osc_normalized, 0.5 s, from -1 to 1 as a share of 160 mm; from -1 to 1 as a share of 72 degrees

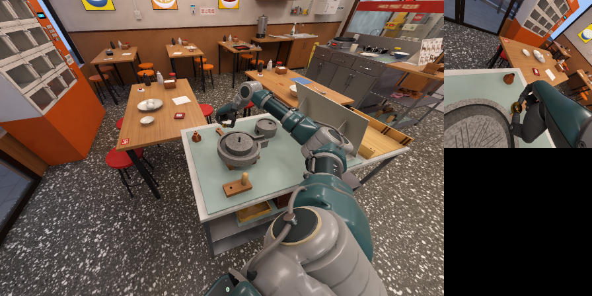R 551 -476 954, -1 -1 -100, 96 28 -1, 11, tips 18 28 107, 18 64 108, 6 45 63, -10 42 56, -22 42 51. Base. Head -42 44. Camera 114 -61 1389, 53 -48 -70, -67 -74 0

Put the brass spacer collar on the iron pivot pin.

[-0.548, 0.009, 0.085, -0.005, 0.000, 0.053, 1.00, 0.000, 0.000, 0.000, 0.000, 0.000, 0.000, 0.000, 0.000, 0.000, 0.000, 0.000, 0.000, 0.000, 0.000, 0.000, 0.000, 0.000, 0.000, 0.000, 0.000]
